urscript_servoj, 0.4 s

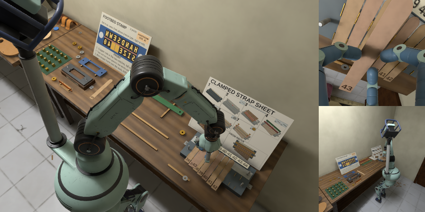R joints 48 27 107 9 40 35, 303 -361 919, 0 -1 -100, 0 -100 1, 30, tips 0 -25 133, 18 12 132, -18 12 132. Torso joints 268. Base. Camera -245 -525 1954, 48 39 -79, 63 -77 0
servoj([0.8431, 0.4685, 1.8707, 0.1565, 0.6985, 0.6152])
rq_move(202)
set_thumb([0.000, -0.025, 0.133])
set_index([0.018, 0.012, 0.132])
set_middle([-0.018, 0.012, 0.132])
set_torso([0.268])
set_base([0.000, 0.000, 0.0000])

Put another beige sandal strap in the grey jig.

servoj([0.9801, 0.6657, 1.5326, 0.1454, 0.8462, 0.5034])
rq_move(228)
set_thumb([0.000, -0.021, 0.131])
set_index([0.017, 0.010, 0.131])
set_middle([-0.018, 0.010, 0.131])
